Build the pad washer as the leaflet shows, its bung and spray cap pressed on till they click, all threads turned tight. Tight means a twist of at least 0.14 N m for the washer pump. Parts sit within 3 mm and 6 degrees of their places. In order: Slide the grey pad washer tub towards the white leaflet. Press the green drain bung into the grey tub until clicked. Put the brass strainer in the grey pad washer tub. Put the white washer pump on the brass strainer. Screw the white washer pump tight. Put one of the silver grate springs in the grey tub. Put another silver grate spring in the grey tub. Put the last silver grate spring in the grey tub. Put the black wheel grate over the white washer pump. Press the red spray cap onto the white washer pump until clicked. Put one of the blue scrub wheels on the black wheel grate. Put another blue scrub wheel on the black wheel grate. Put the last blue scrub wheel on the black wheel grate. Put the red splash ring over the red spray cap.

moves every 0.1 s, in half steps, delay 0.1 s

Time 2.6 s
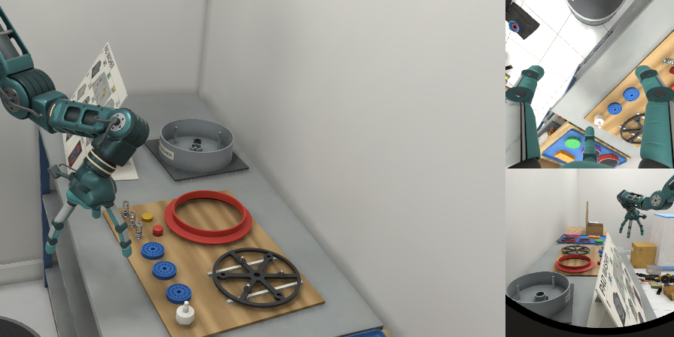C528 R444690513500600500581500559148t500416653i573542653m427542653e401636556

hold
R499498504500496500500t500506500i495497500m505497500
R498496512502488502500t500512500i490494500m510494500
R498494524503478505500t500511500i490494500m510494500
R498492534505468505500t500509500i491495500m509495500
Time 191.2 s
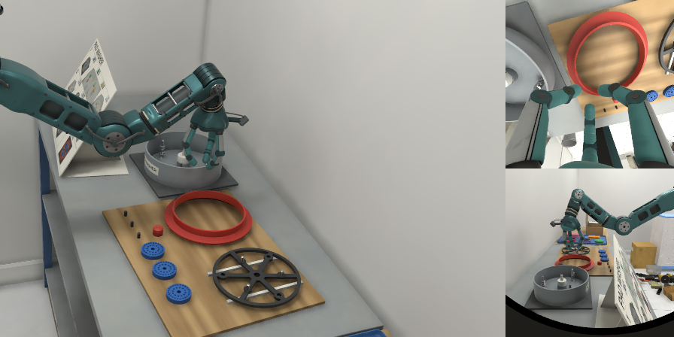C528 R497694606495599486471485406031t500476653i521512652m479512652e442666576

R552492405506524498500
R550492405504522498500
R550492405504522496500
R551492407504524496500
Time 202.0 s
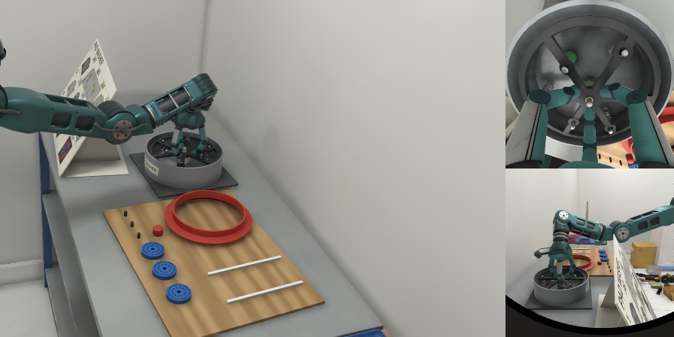C528 R480715659500600500548500412031t500476651i520512651m479512652e438670604

hold
Rt500511495i484491492m517490491
Rt500501500i499500500m501500500
Rt500499500i501500500m499500500
R500496500t500499500i501501500m499501500
R500490500t500498500i501501500m499501500
R500482500t500498500i502501500m498501500
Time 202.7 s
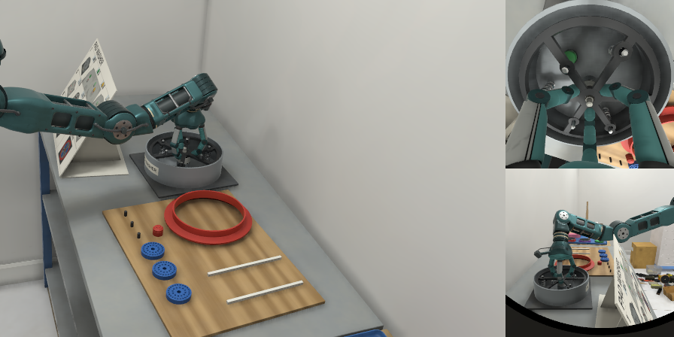C528 R480714659500600500548500412036t500474652i522513652m477513652e438670604

R500470498t500493500i506503500m494503500
R498456498t500492500i507504500m494504500
R500456500
R504468504t500498501i502501501m498501500
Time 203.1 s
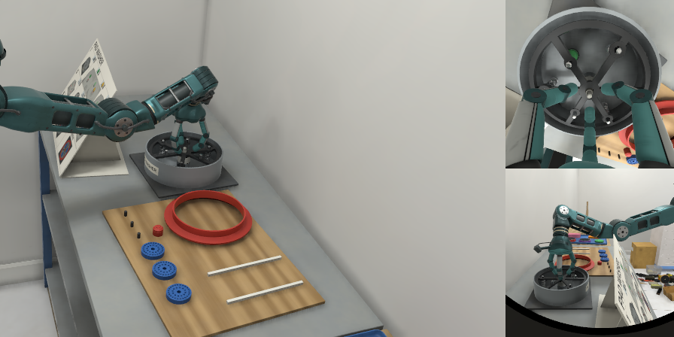C528 R480707659500600500548500412049t500467652i528516652m472516652e439667604

R502486504500500500500t500501501
R498506498
R496514496t500501500
R498510496
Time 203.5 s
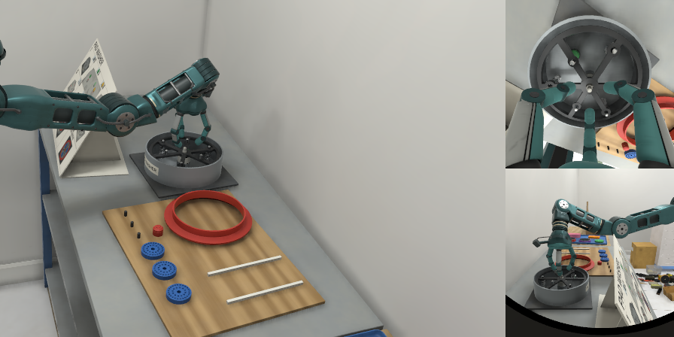C528 R480705659500600500548500412051t500467653i529517653m471517652e439667604

hold
hold
hold
R500496500
R500486500e500488500
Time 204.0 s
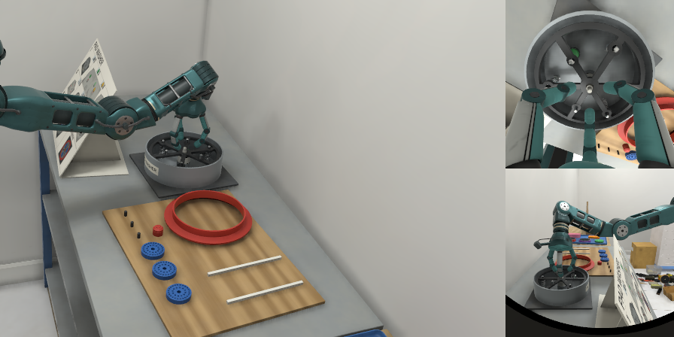C528 R479706659500600500548500412050t500467653i529517653m471517652e438667604

R500470500e500472500
R500458500e500460500
R500450500e502456500
R500456500e500460500
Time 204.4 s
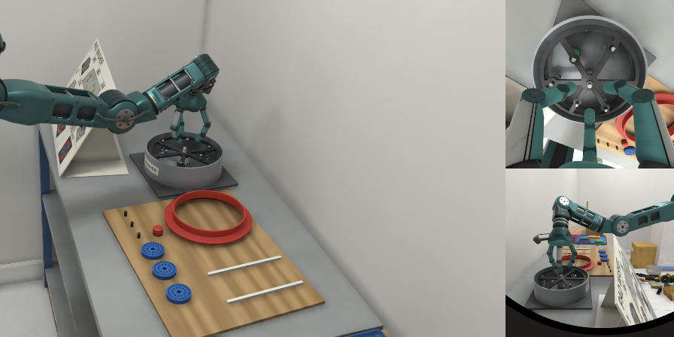C528 R480699659500600500548500412050t500467653i529517653m471517652e439659604

R500462500e500464500
R500468500e500468500
R500472500e500470498
R500468500e500468498
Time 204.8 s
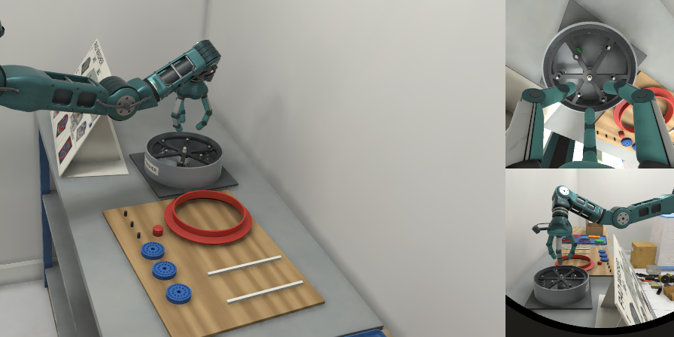C528 R480690659500600500548500412050t500467653i529517653m471517652e439652604

R500466500e500468498
R500468500e500470498
R500472500e498472498
R500470500e500470498
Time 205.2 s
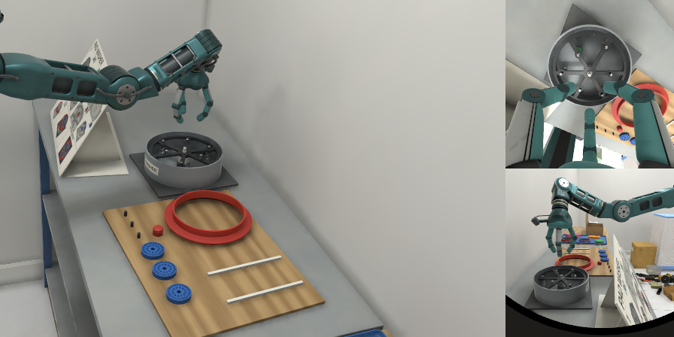C528 R480683659500600500548500412050t500467653i529517653m471517652e439645604

R500470500e500470498
R500472500e500470498
R500478500e498472498
R500488500e498482498
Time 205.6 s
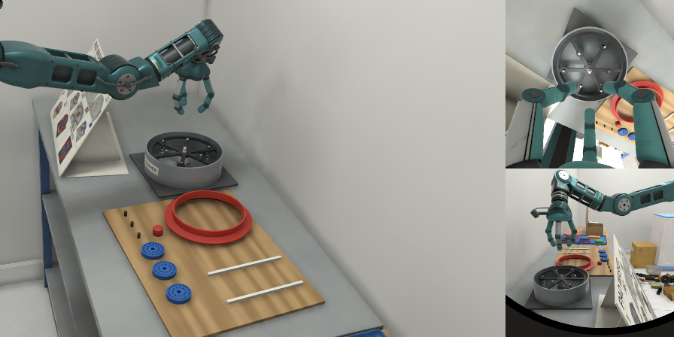C528 R480677659500600500548500412050t500467653i529517653m471517653e439638604

Re498492498
hold
hold
hold
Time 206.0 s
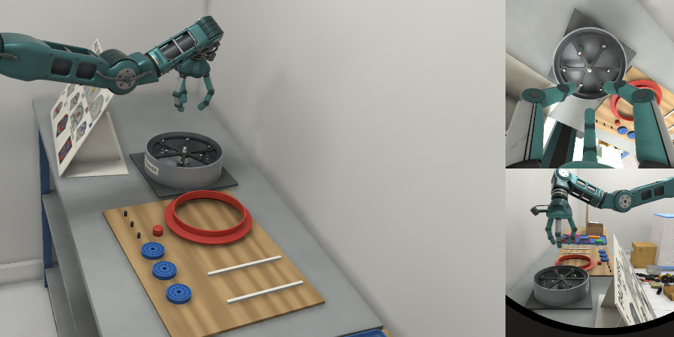C528 R480676659500600500548500412050t500467653i529517653m471517653e438637604

R499502486500506500500t500502500i497498500m502499500
R498506468498512502500t500505500i495497500m504497500
R497514448496520504500t500505500i495497500
R496518430496530506500t500505500m504497500
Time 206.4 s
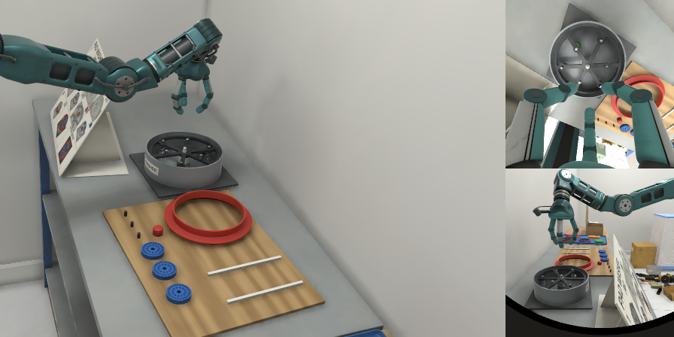C528 R479678653499600499540500408042t500471653i525514653m474515653e438644601

R493528408496542504500t500503499i495497498m504498499
R492534392500552498500t500511496i485492493m514492494
R489538386504560492500t500502499i496498499m503498499
R489538386507564488500t500508497i491495496m509495496
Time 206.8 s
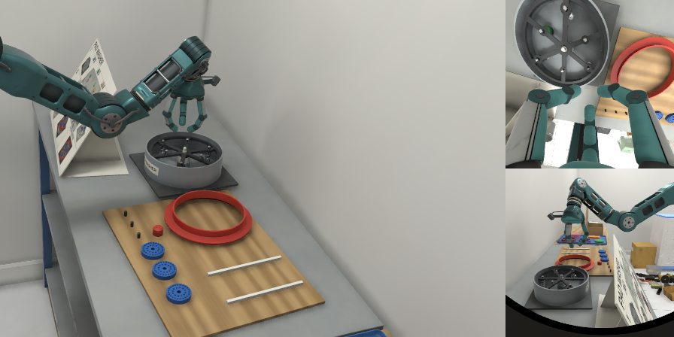C528 R477685630499600500503500400022t500479650i515509649m483510649e432666586

R489542384511562483500t500495502i508504503m494503503
R487544381511556483500i507504503
R487542379507540488500
R489542376502522492500
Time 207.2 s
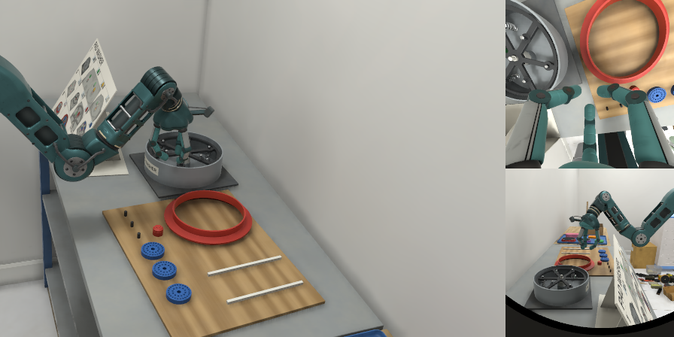C528 R475694604512599506463510407034t500475652i521512652m478513652e416684568

R489544382494500502500
R490544390491482513500
R493544410491476517500
R496544434491476515500
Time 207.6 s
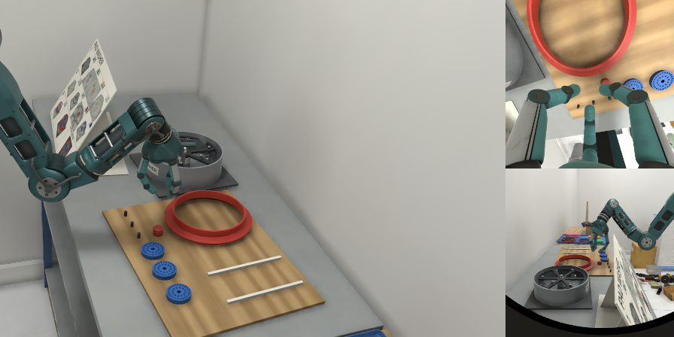C528 R472704580506600503470504405035t500474652i522513653m477513652e412687557

R498538460495482510500
R497530480498490506500
R498518492
hold
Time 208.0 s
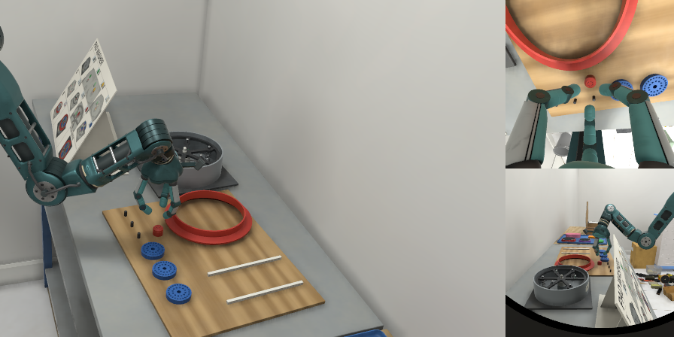C528 R472711574500600501479501402035t500474652i522513653m477513652e411687555

hold
hold
R502506502498504500500
R502516502498508500500
R500530502498512500500
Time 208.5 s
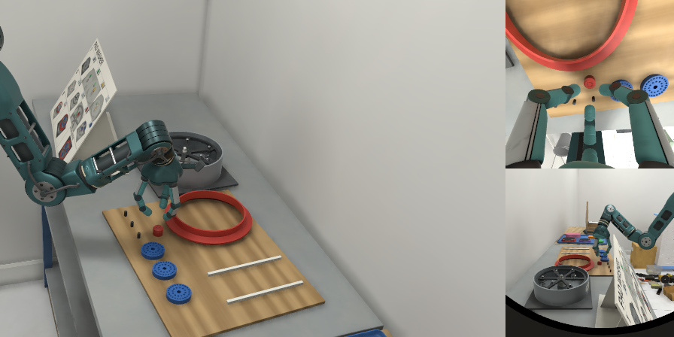C528 R472712574500600500477500403035t500474652i522513653m477513652e411688555

R500540500498514500500
R502544500500510500500
R500546500500506500500
R500536500
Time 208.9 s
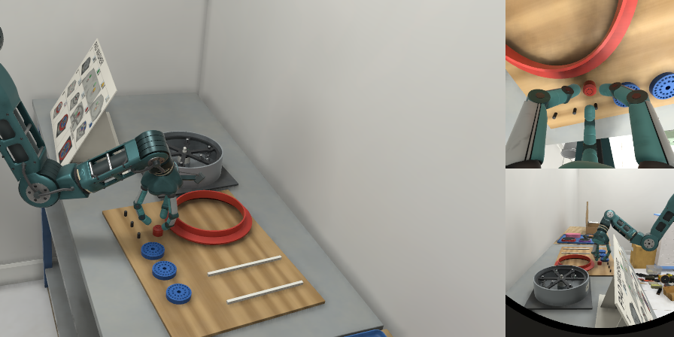C528 R472722574500600499468499405035t500474652i522513653m477513652e406690555

R500526500
R500512500
hold
hold
